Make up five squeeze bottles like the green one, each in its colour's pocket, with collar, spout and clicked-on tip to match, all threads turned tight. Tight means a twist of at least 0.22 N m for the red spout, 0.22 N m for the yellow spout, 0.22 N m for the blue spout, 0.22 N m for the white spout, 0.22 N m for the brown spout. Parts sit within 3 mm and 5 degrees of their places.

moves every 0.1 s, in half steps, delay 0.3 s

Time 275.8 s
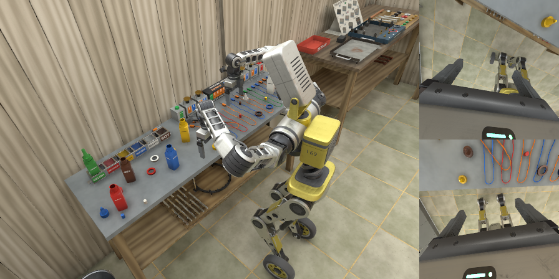C541 R513706561500600500558500581110e575664596 L481712475500600500559500581110e508665408

hold
R500496500 L500496500
R500484500e500484500 L500484500e500484500
R500468500e500466500 L500466500e500466500
R500454500e500456500 L500454500e500456500
R500446500e501454497 L500446500e503452501
R500450500e499456498 L500452500e501454502
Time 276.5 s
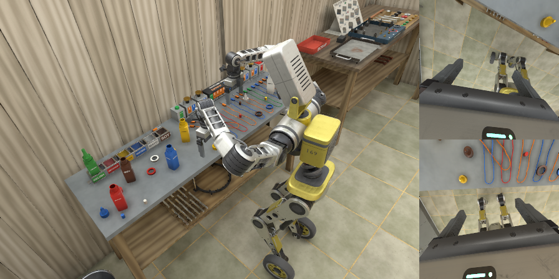C541 R513702561500600500558500581110e575661596 L481709475500600500559500581110e508662408

R500456500e500458500 L500458500e500458500
R500460500e500458500 L500460500e500460500
R500460500e500458500 L500460500e500460500
R500460500e500458500 L500458500e500458500
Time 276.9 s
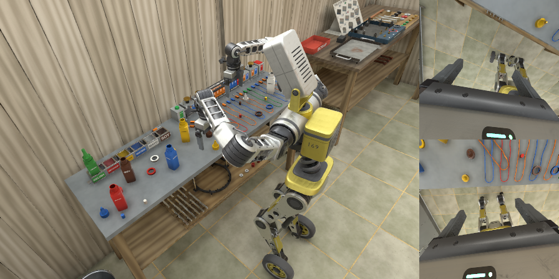C541 R513691561500600500558500581110e575651595 L481698475500600500559500581110e509652408

R500462500e501460502 L500462500e500460500
R500472500e500464504 L500472500e496464497
R500488500e500478504 L500488500e496480497
R500498500
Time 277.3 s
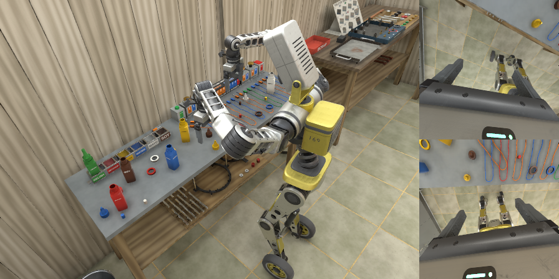C541 R513683561500600500558500581110e575642595 L481689475500600500559500581110e509643408

L500500500
hold
hold
hold
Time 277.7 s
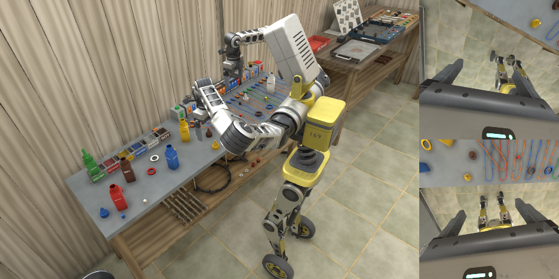C541 R513681561500600500559500581110e575639596 L481688475500600500559500581110e508641408

R499500498
R502500495496500500500
R502502487491502500500
R504504482486504499500
R505504477483504498500
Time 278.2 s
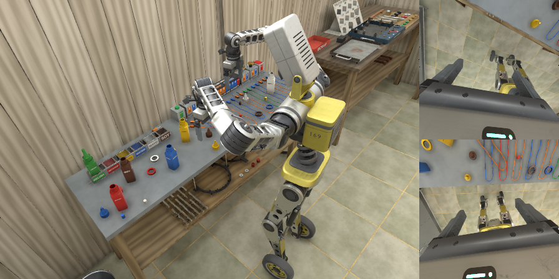C541 R513681560500600500558500581110e575639596 L481688475500600500559500581110e508641408

R506502469477506496500e505508509
R507500462471506498500e506508511
R508496457468508495500e506514515
R512492452462510493500e505518518
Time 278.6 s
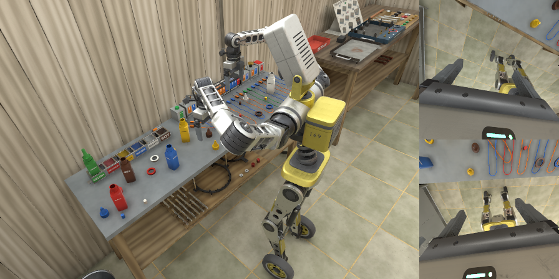C541 R514682557501600491560507580110e575641597 L481688475500600500559500581110e508641408

R513486449459514493500e509520520
R513480445454516491500e509522520
R512470443450516489500e510526522
R513460445447518483500e510526522
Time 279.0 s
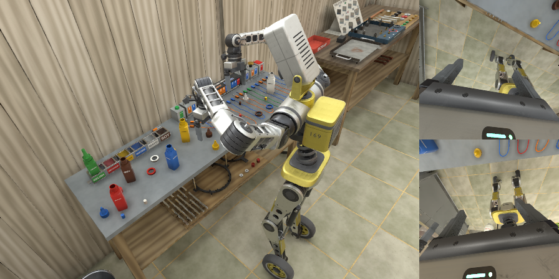C541 R516681548503594467565523572110e576644600 L481687475500600500559500581110e508640408

R513448449444522481500e513528523
R510436456439524476500e516532525
R508426464437524473500e516534525
R503416476436524467500e518534524
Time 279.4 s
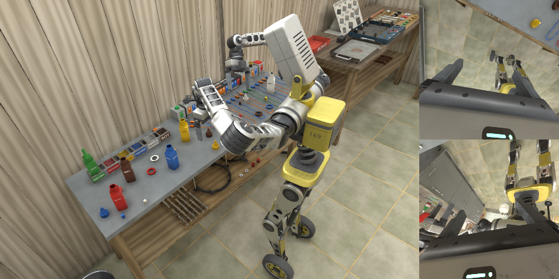C541 R519674534504573432578540548110e579650606 L481687475500600500559500581110e508641408

R498410488433526461500e520536523
R493404504430526456500e522538524
R487402521430524452500e527538524
R479404541428524448500e528538521
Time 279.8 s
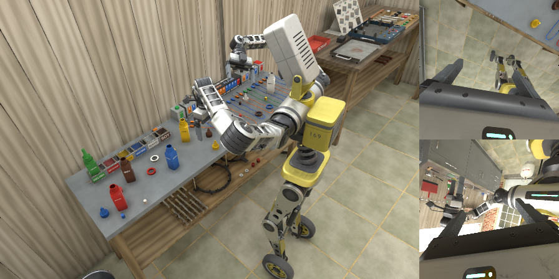C541 R520659528501539408591538517110e582655610 L481687475500600500559500581110e508640408

R471412559428522444500e532538521
R463420578426520440500e531540519
R456434595425520438500e536542519
R452454611426520436500e541536516
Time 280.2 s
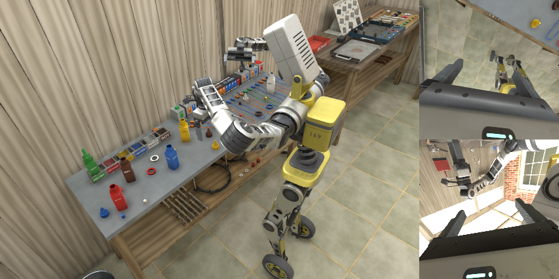C541 R517639532487490401599504487110e588663615 L481688475500600500559500581110e508641408

R448474625429522437500e544534514
R446496635431526437500e548532512
R450520642436528437500e553524510
R459548641445532437500e561520507
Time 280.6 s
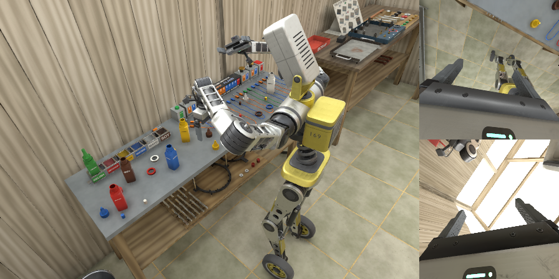C541 R508624552459452422586451485110e595671619 L481688475500600500559500581110e508641408

R473570638453534435500e562520505
R491588628461530433500e565516498
R510604613467526431500e565514498
R526612597470520432500
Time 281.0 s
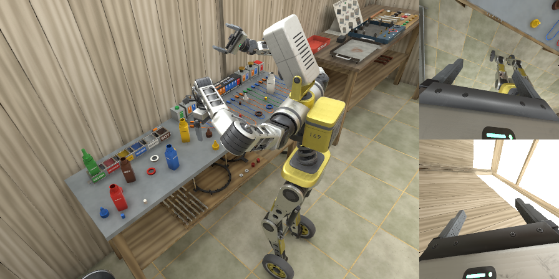C541 R497630585419455464547412505110e611678621 L481688475500600500559500581110e508641408

R541612583471514434500
R552608570469512435500
R561606565461512437500
R565602569452518437500
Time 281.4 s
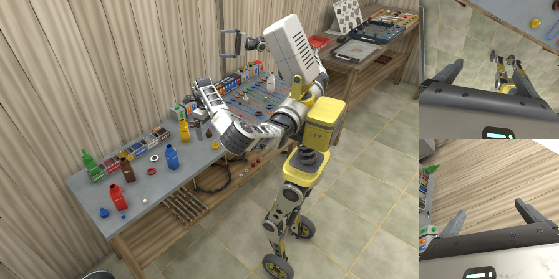C541 R499650606402489485507403522110e621679621 L481688475500600500559500581110e508641408

R570600578445528437500
R572594586439542440500e512506498
R571586589441552446500e504508500
R571576587446558452500e500504500
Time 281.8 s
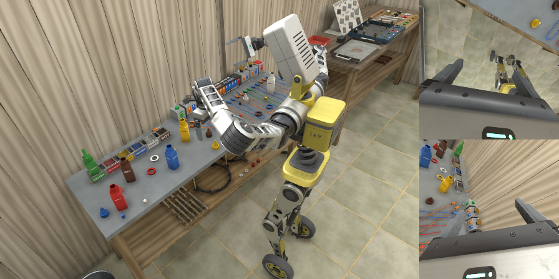C541 R514675623408537492465425555110e632679618 L481687475500600500559500581110e508641408

R569566581451562456500e496502502
R568560574455564461500e494502501
R566552566460566465500e495504503
R569546560465566469500
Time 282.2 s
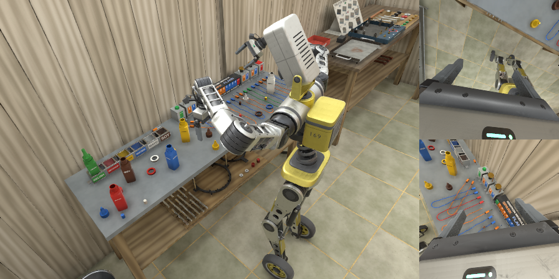C541 R529693642427568501474470592110e633681618 L481687475500600500559500581110e508641408

R570544553467564470500
R571540546468562472500
R567534539472562474500
R566530532478560476500
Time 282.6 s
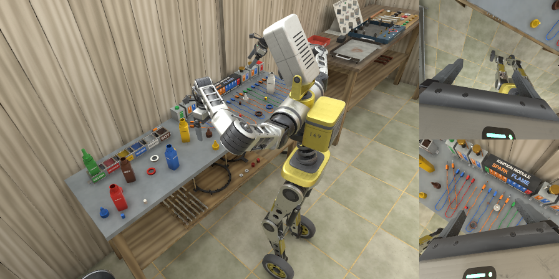C541 R544704656449586508518501598110e632681618 L481687475500600500559500581110e508641408

R565526526480556477500
R562522521483552477500
R557518517484548479500e495506503
R551516513488544482500e495506503
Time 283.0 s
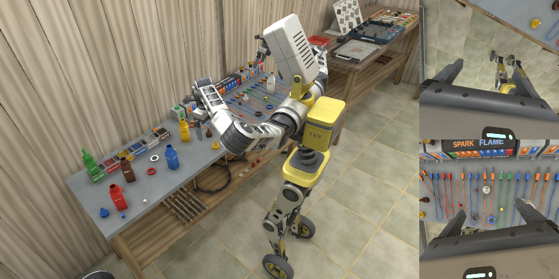C541 R557710663467594509556512582110e631681619 L481688475500600500559500581110e508641408

R547514511489540483500e496504502
R541510507491536484500e496500502
R537508505492532486500e496500502
R530506504493526488500e496500502
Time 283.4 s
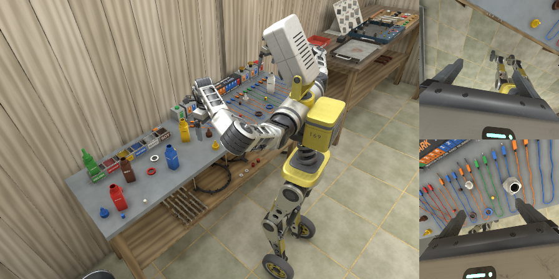C541 R570715666485599506583509555110e630682619 L481688475500600500559500581110e508641408

R524504503495520491500e500502500
R516502500496514493500e500502500
R512502500497510495500e500502500
R505502502501506497500e502500499
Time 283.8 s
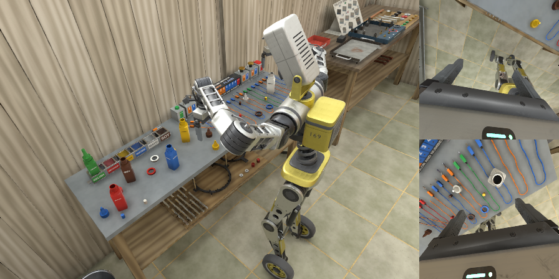C541 R578716668496600501594503533110e630682619 L481687475500600500559500581110e508641408

Re502500499
R500500500500500500500
hold
hold
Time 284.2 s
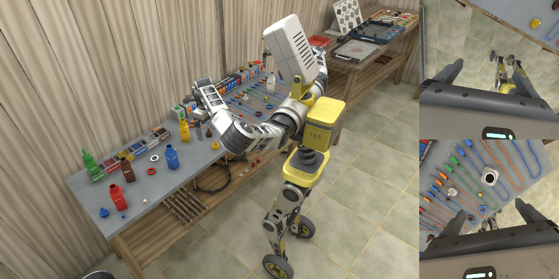C541 R580717668500600500597500524110e630682619 L481687475500600500559500581110e508641408

R500486504500500500460
R501480513500504500460
R501502531500526500466
R504530548500550500500
R503548546500562500500
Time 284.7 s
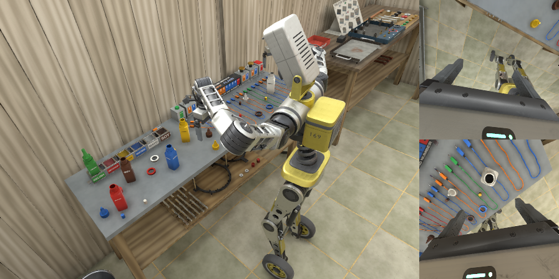C541 R580716668500600500597500524102e629682619 L481687475500600500559500581110e508641408

R501554536500562500500
R502556524502550499500
R501552515502534499500
R501538506500516500500
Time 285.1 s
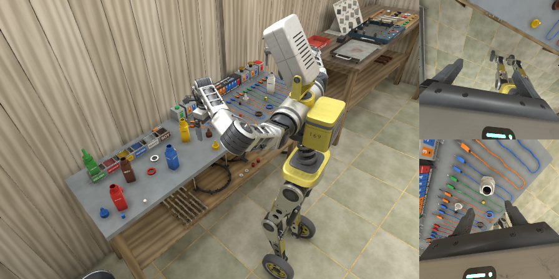C541 R581720677500600499600500494068e623683620 L481688475500600500559500581110e508641408

R499524503
hold
R499502498
hold
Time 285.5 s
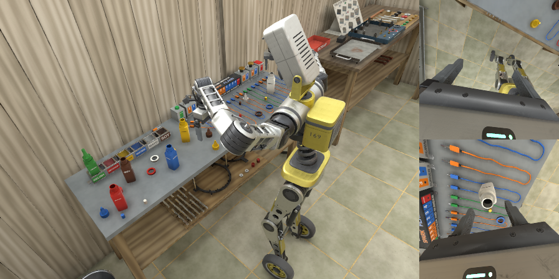C541 R581731680500600499594500467068e621686621 L481687475500600500559500581110e508641408

hold
hold
R498516501500506500500
R496532502500510500500
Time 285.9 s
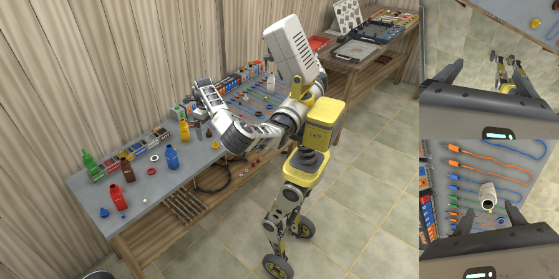C541 R581732680500600500595500467068e621686621 L481687475500600500559500581110e508641408

R496550500500508500500
R496562500
R498564501501502502500
R501558502
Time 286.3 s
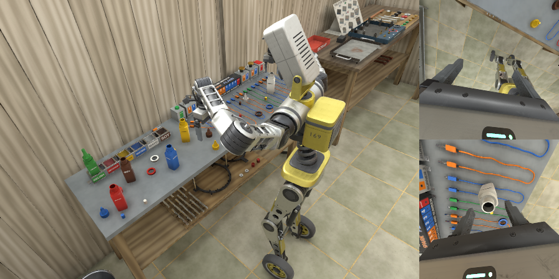C541 R581737680500600500593500463068e620688621 L481688475500600500559500581110e508641408

R500542500
R500526500
R500512500
hold
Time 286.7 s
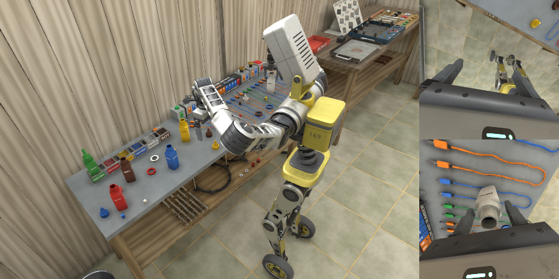C541 R580750680499600500592501462068e620692620 L481687475500600500559500581110e508641408

hold
R500498500501500497478
hold
R500500500500500500500
hold
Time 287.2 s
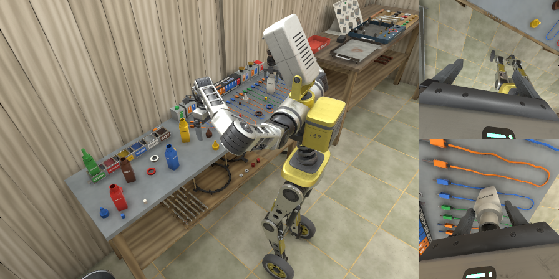C541 R580752680499600500592501462068e620694620 L481687475500600500559500581110e508641408

hold
R500500500500500500494
hold
hold
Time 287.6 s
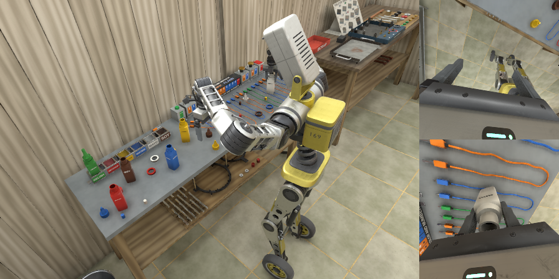C541 R580752680500600500592500462050e620694620 L481688475500600500559500581110e508641408

R500486500
R500468500
R500440500
R500418500
R500406500e499462503
R500402500
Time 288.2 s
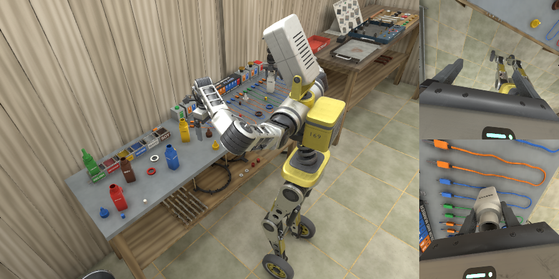C541 R580745680500600500592500462050e621691620 L481687475500600500559500581110e508641408

R500404500
R500410500
R500424500
R500440500
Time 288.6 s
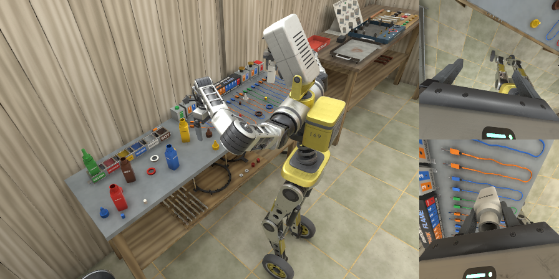C541 R580727680500600500592500462050e620685621 L481687475500600500559500581110e508640408

R500460500
R500476500
R500490500
hold
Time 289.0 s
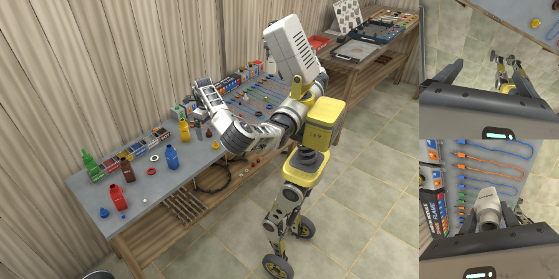C541 R580712680500600500592500462050e616679621 L481688475500600500559500581110e508640408

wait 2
B500500504
B500500512
B500500520
R497500499 B500500528
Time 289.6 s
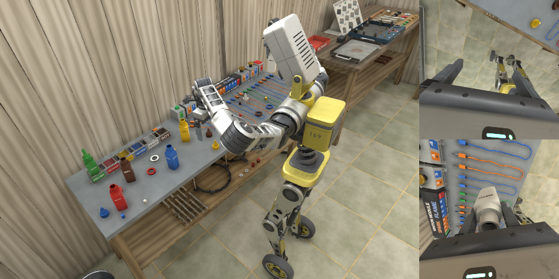C541 R580710680500600500592500462050e615678621 L481687474500600500558500581110e508640407

R497500499 B500500536
B500500544
L501500497 B500500551
R497498499 B500500558
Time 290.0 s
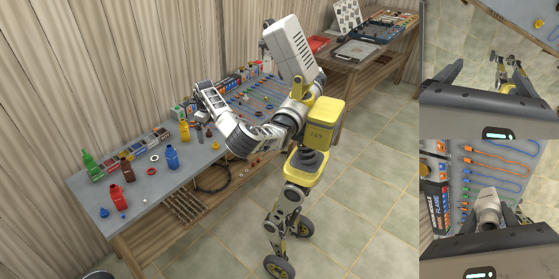C541 R568710679500600500595500468050e604678623 L483687467500600500553500585110e516640401

B500500564
B500500569
B500500573
B500500576
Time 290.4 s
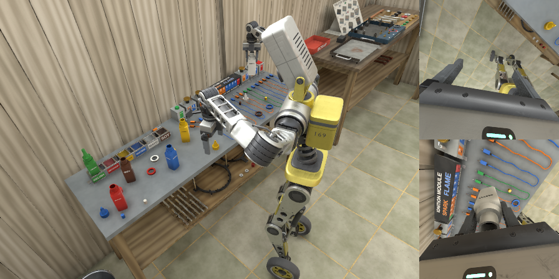C541 R542710675500600500598500481050e589678624 L488687453500600500541500591110e527641393

R499500498 B500500579
B500500582
B500500583
B500500583
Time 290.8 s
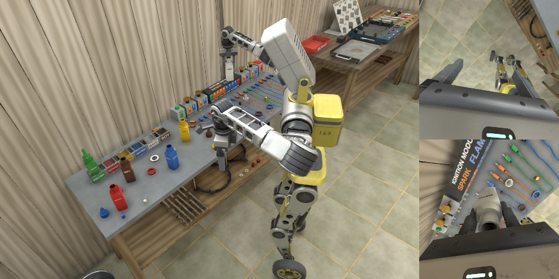C541 R504710660500600500600500503050e560678621 L499687432500600500520500598110e551641382

L502500499 B500500583
B500500582
B500500579
B500500576
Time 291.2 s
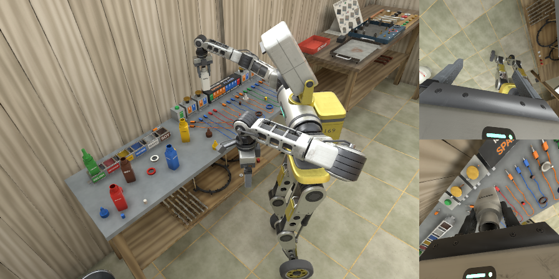C541 R462710630500600500595500531050e523678606 L520687410500600500492500600110e587641376

B500500572
B500500568
R501500502 B500500562
L498500501 B500500556
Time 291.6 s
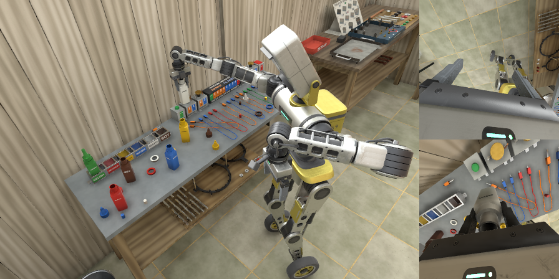C541 R436710601500600500587500550050e504678592 L539688397500600500472500596110e608641377

B500500549
B500500543
R501500502 B500500535
B500500527
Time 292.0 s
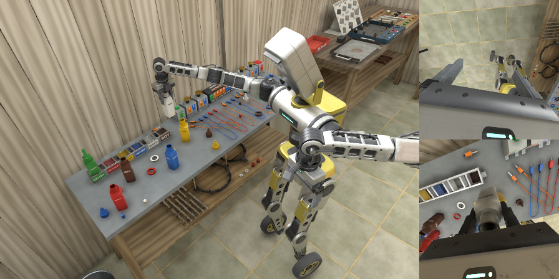C541 R419710570500600500576500565050e487678575 L559688389500600500454500589110e630641383

B500500518
R499500503 L498500501 B500500510
R500500504 B503500502
B511500495
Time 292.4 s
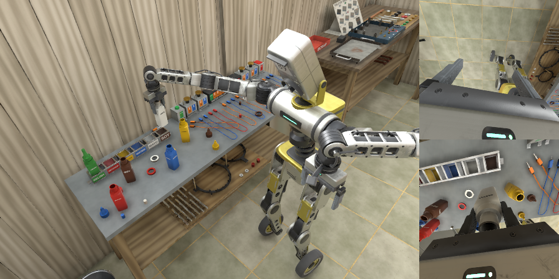C541 R412710551500600500568500573050e479678563 L570688387500600500445500583110e642641388

L497500499 B525500487
B538499481
B550499476
R497502499 B557499472
